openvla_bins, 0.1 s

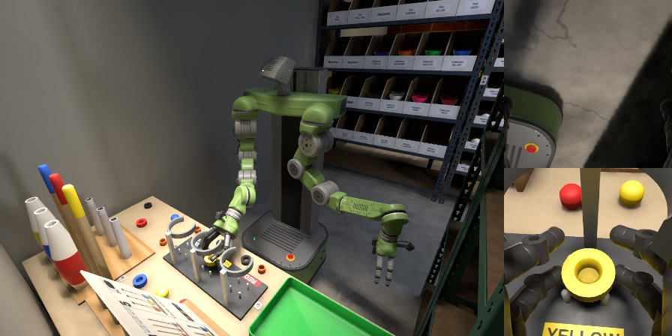R -147 307 877, -47 77 -43, -83 -22 51, 35, tips 18 -25 146, 18 25 147, -18 28 147, -18 -28 147. L 512 391 1005, 4 89 45, -34 44 -83, 126, tips 18 74 147, 18 -74 147, -18 -74 147, -18 74 147. Base. Camera 1341, -5 -89 -45

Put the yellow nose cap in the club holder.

128 128 127 128 128 128 71 128 128 128 128 128 128 128 128 128 128 129 128 128 128 128 128 128 128 255 128 128 128 128 128 128 128 128 128 128 128 128 128 128 128
